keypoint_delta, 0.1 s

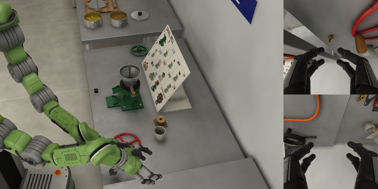R 43 1039 653, 67 71 22, -31 0 95, 89, tips 19 -52 147, 18 53 147, -18 53 147, -18 -52 147. L -40 1210 792, 77 63 -10, 13 0 99, 34, tips 18 25 146, 18 -25 146, -18 -25 147, -18 25 147. Base. Camera 1290, 1 71 70, 100 -1 0

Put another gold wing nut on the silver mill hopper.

R500500499502501497499501505t500500500i500500500m500500500r500500500 L502503499501500505500500496t500501501i500500500m500500500r500500500 B500500500
